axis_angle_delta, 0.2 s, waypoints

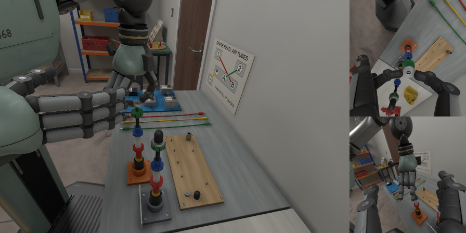R 368 -189 372, 30 95 -7, 94 -30 -12, 126, tips 0 -75 145, 23 74 147, 0 74 147, -23 74 147. L 418 -55 278, 0 -1 -100, 61 79 -1, 21, tips 0 21 129, 23 -88 140, 0 -17 131, -23 -78 145. Base. Camera 531 -424 503, -3 83 -56, 99 9 9

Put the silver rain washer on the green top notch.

right position: 0.0 0.0 0.0; rotation: -0.98 0.18 0.00 0.1
left position: 0.0 0.0 -1.1; rotation: -0.68 0.10 -0.73 0.1; gripper: 0.6; thumb: 0.0 -0.6 -0.3; index: 0.0 -0.1 0.0; middle: 0.0 0.9 -0.4; ring: 0.0 0.0 0.0
base: 0.0 0.0 0.0
